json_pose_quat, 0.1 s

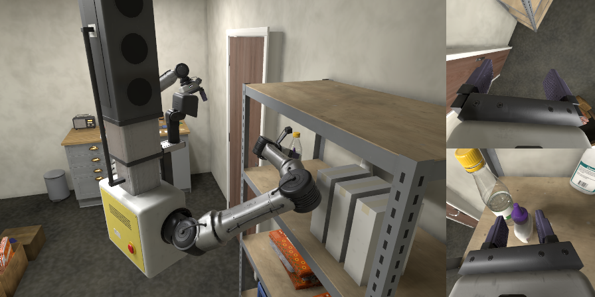R 588 -248 143, 88 -19 -42, -21 -98 1, 52. L 510 277 308, 21 -36 -91, -94 20 -29, 94. Base. Camera -424 -834 631, 66 65 -37, 70 -71 -1
{"right": {"position": [0.588, -0.248, 0.143], "rotation": [0.060, 0.839, -0.088, 0.533], "gripper": 0.052}, "left": {"position": [0.510, 0.277, 0.308], "rotation": [0.029, 0.598, -0.773, 0.209], "gripper": 0.094}, "base": [0.000, 0.000, 0.000]}

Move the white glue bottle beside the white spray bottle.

{"right": {"position": [0.609, -0.253, 0.144], "rotation": [0.060, 0.839, -0.088, 0.534], "gripper": 0.062}, "left": {"position": [0.509, 0.277, 0.308]}}
